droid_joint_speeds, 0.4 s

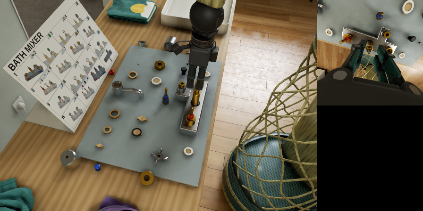R joints 135 -7 11 127 -20 -7 63, 550 -101 162, 1 1 -100, -50 -86 -1, 32. Torso joints 815. Camera 845 462 797, -18 -60 -78, -96 29 0

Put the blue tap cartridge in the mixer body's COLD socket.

[-0.16, 0.22, -0.09, -0.28, -0.27, -0.19, -0.40, 0.72, 0.001]
